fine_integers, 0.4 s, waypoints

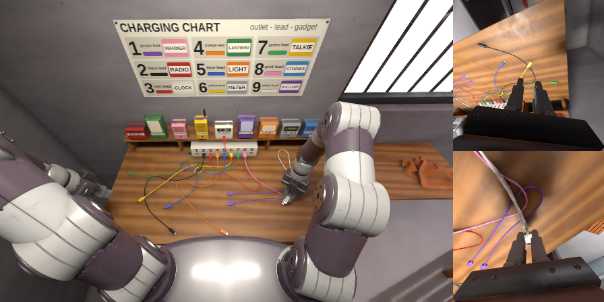R 349 -261 880, -25 10 -96, -59 -80 7, 16. L 302 419 1028, 24 -20 -95, 48 87 -6, 23. Base. Head 0 52. Camera 17 1 1620, 61 0 -79, 0 -100 0
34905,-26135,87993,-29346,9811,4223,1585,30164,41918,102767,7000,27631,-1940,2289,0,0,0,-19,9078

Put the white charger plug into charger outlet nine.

37803,-25246,91114,-25786,15817,3929,0,30165,41895,102779,6998,27624,-1943,2289,-3,0,0,-24,9074
